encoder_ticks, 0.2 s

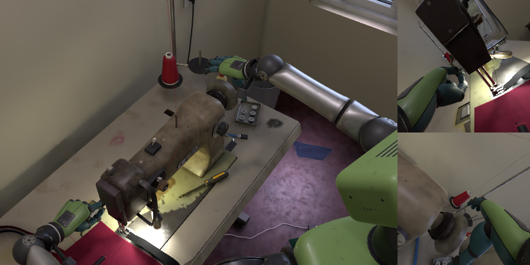R joints 73 0 -64 45 52 -43 -4, 775 77 1000, 31 3 -95, 70 67 25, 96, tips 15 -26 114, 21 121 115, 4 121 116, -12 122 112, -28 118 91. L joints 4 39 26 63 100 -80 -88, 473 512 832, 37 -36 -85, -62 59 -52, 0, tips 33 -78 95, 29 -110 122, 6 -40 64, -10 -37 59, -22 -37 54. Camera -173 336 1908, 64 -12 -76, -18 -98 1
2874,2048,1323,2558,2639,1561,2001,96,15,-26,114,21,121,115,4,121,116,-12,122,112,-28,118,91,2096,2491,2347,2767,3190,1139,1046,0,33,-78,95,29,-110,122,6,-40,64,-10,-37,59,-22,-37,54

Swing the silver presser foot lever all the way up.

2874,2048,1323,2558,2639,1561,2000,96,15,-28,114,21,121,115,4,121,116,-12,122,112,-28,119,90,2112,2489,2347,2740,3195,1139,1034,0,33,-78,94,29,-110,122,6,-40,64,-9,-37,59,-22,-37,55
